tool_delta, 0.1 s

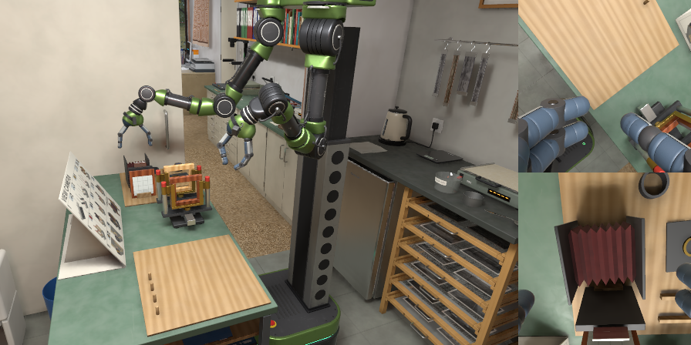R -549 532 1601, 0 100 0, 89 0 45, 116, tips 0 -68 146, 12 66 147, -12 66 147. L -69 407 1071, -23 97 -10, -93 -19 31, 25, tips 0 22 145, 12 -21 147, -12 -21 147. Base. Camera 1605, 2 38 93, 100 -4 0

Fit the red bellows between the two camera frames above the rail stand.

R501499506500500500501t500500500i500500500m500500500 L499501500500500500501t500499500i500501500m500501500 B500500500
